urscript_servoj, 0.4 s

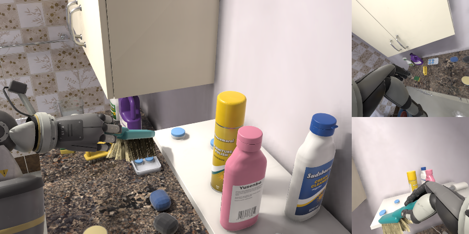R joints -15 76 78 126 55 -98 90, 343 -517 1515, 84 5 -55, 21 -95 23, 11, tips 14 23 105, 18 43 104, 3 51 106, -11 43 102, -23 44 92. L joints 135 18 -81 88 98 -102 72, 431 -20 1550, 0 0 -100, -100 0 0, 81, tips 13 10 103, 18 -89 104, 3 -89 105, -11 -90 102, -24 -88 86. Torso joints 384. Camera -138 -871 1877, 79 35 -50, 41 -91 1
servoj([-0.2548, 1.3252, 1.3552, 2.1955, 0.9651, -1.7064, 1.5697]) # right
rq_move(219) # right
set_thumb([0.014, 0.023, 0.105]) # right
set_index([0.018, 0.043, 0.104]) # right
set_middle([0.003, 0.051, 0.106]) # right
set_ring([-0.011, 0.043, 0.102]) # right
set_little([-0.023, 0.044, 0.092]) # right
servoj([2.3585, 0.3093, -1.4174, 1.5338, 1.7038, -1.7721, 1.2493]) # left
rq_move(0) # left
set_thumb([0.013, 0.010, 0.103]) # left
set_index([0.018, -0.089, 0.104]) # left
set_middle([0.003, -0.089, 0.105]) # left
set_ring([-0.011, -0.090, 0.102]) # left
set_little([-0.024, -0.088, 0.086]) # left
set_torso([0.384])

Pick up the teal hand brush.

servoj([-0.2602, 1.3799, 1.2815, 1.9959, 0.9059, -1.5315, 1.5623]) # right
rq_move(255) # right
set_thumb([0.013, 0.048, 0.095]) # right
set_index([0.017, 0.037, 0.102]) # right
set_middle([0.004, 0.039, 0.100]) # right
set_ring([-0.010, 0.039, 0.100]) # right
